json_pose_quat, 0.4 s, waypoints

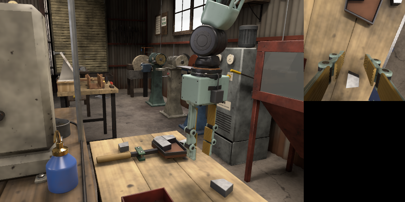R 617 362 95, 2 1 -100, 18 -98 -1, 54. Base. Camera 52 735 413, 91 -34 -23, -34 -94 1
{"arm": {"position": [0.617, 0.362, 0.095], "rotation": [0.004, -0.996, -0.090, -0.012], "gripper": 0.054}, "base": [0.000, 0.000, 0.000]}

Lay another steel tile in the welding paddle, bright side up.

{"arm": {"position": [0.533, 0.339, 0.082], "rotation": [0.002, -0.994, -0.110, 0.000]}}
